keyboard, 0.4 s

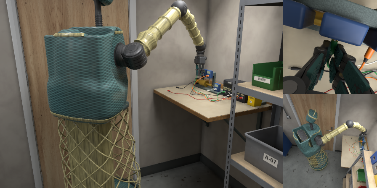R 492 427 2102, 0 100 -1, 39 0 -92, 10. Base. Camera 564, 0 28 96, 100 2 0

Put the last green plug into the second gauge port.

> d6 w3 x10
